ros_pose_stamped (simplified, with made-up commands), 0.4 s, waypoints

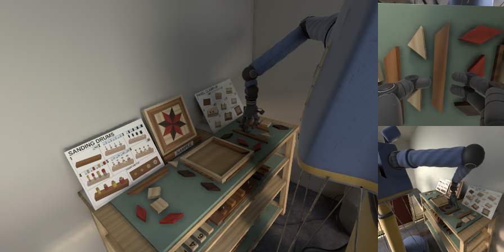R 488 -482 64, 0 0 -100, 29 96 1, 39, tips 0 -32 159, 15 30 160, -15 30 160. Camera 133 752 773, 49 -74 -46, -86 -51 -10
pose: {position: {x: 0.4880, y: -0.4822, z: 0.0642}, orientation: {x: 0.145, y: 0.990, z: 0.003, w: 0.001}}
gripper: {position: 0.0392}
thumb: {thumb_x: 0.0000, thumb_y: -0.0316, thumb_z: 0.1586}
index: {index_x: 0.0152, index_y: 0.0301, index_z: 0.1598}
middle: {middle_x: -0.0152, middle_y: 0.0301, middle_z: 0.1602}

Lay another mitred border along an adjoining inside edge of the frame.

pose: {position: {x: 0.4871, y: -0.4856, z: 0.0616}, orientation: {x: 0.145, y: 0.990, z: 0.001, w: 0.001}}
gripper: {position: 0.0393}
thumb: {thumb_x: 0.0000, thumb_y: -0.0315, thumb_z: 0.1586}
index: {index_x: 0.0152, index_y: 0.0304, index_z: 0.1597}
middle: {middle_x: -0.0152, middle_y: 0.0304, middle_z: 0.1596}
